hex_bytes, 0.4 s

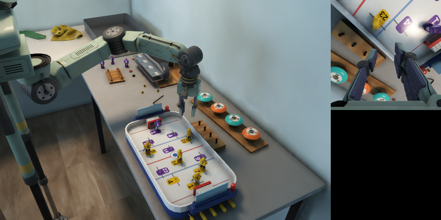R 92 701 962, 0 100 1, -95 0 31, 34. Base. Camera 1608, 0 59 81, 100 0 0

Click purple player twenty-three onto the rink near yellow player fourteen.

5AB8FB8DA7ED80D6F2B72800800800
